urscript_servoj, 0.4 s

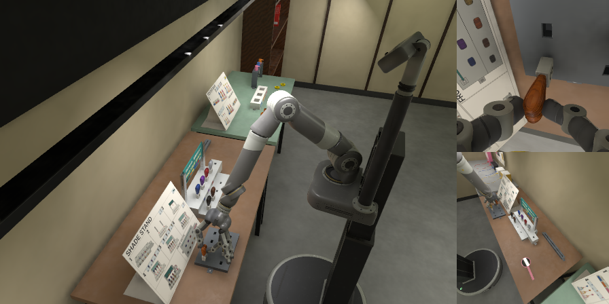R joints -28 45 12 112 -55 -14 -86, 507 448 947, 22 53 -82, -97 2 -25, 14, tips 0 -19 176, 30 118 162, 0 19 178, -30 119 162. Torso joints 883. Base. Camera 76 1270 2100, 31 -75 -58, -92 -40 3
servoj([-0.4869, 0.7843, 0.2073, 1.9605, -0.9513, -0.2367, -1.4929])
rq_move(231)
set_thumb([0.000, -0.019, 0.176])
set_index([0.030, 0.118, 0.162])
set_middle([0.000, 0.019, 0.178])
set_ring([-0.030, 0.119, 0.162])
set_torso([0.883])
set_base([0.000, 0.000, 0.0000])

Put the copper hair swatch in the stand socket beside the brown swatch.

servoj([-0.4024, 0.6744, 0.2977, 2.0454, -1.0417, -0.1801, -1.4433])
rq_move(254)
set_thumb([0.000, -0.007, 0.171])
set_index([0.030, 0.105, 0.171])
set_middle([0.000, 0.001, 0.171])
set_ring([-0.030, 0.106, 0.171])
set_base([0.000, 0.000, -0.0004])
